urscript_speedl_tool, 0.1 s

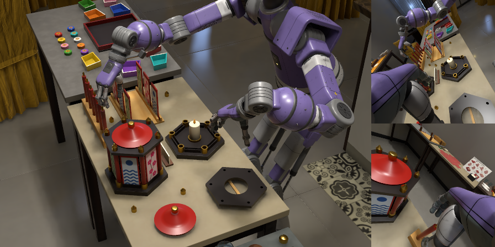R -279 1108 1570, 1 100 0, -63 0 -78, 54, tips 15 12 124, 23 81 126, 6 81 125, -10 40 66. L 124 1047 1291, -1 100 0, 69 0 -72, 96, tips 15 12 123, 21 -106 124, 4 -106 125, -13 -107 122. Base. Camera 1270, -1 61 79, 100 2 0

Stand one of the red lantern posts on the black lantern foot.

speedl(in_tool([-0.074, 0.068, 0.036, -0.01, 0.00, 0.33]), a=5) # right
rq_move(111) # right
set_thumb([0.000, 0.000, 0.000]) # right
set_index([0.000, 0.000, 0.000]) # right
set_middle([0.000, 0.000, 0.000]) # right
set_ring([0.000, 0.000, 0.000]) # right
speedl(in_tool([0.000, 0.000, 0.000, 0.00, 0.00, 0.00]), a=5) # left
rq_move(0) # left
set_thumb([0.000, 0.000, 0.000]) # left
set_index([0.000, 0.000, 0.000]) # left
set_middle([0.000, 0.000, 0.000]) # left
set_ring([0.000, 0.000, 0.000]) # left
set_base([0.000, 0.000, 0.00])
